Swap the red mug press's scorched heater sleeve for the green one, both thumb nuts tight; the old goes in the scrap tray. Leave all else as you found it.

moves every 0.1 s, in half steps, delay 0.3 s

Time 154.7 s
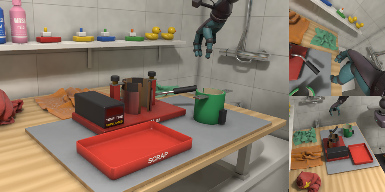C515 R554526499501600499476501597049t515515624i524577625m506580625r490540567l479539559e616428419

R369508453502604500500t500507499i500496500m500496499r500500499
R383508455502598500500t500500501i500501500m501500500
R399506460500592500500i500501500
R415508466500586500500t500498500
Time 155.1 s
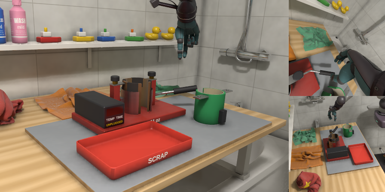C515 R532527493500600499533500594042t515518624i523574625m506575625r490540566l479539559e593438421

R441520477500582500500t500499500
R468536487500578500500
R490542494498560502500m499500500
R500536498498536502500
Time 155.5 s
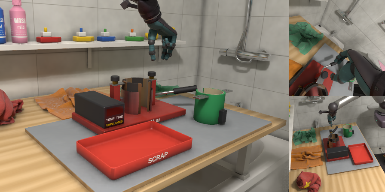C515 R512529485500600500581499559042t515519624i524575625m507575625r490540566l479539559e566465426

R504522498
R504510498500506500500
hold
hold
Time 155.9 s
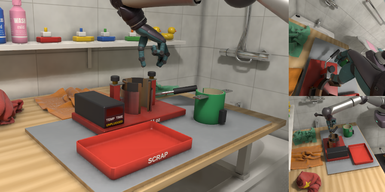C515 R509535484500600500595500531042t515518625i524575625m506575625r490540566l479539559e561478432

hold
hold
R504498500
hold
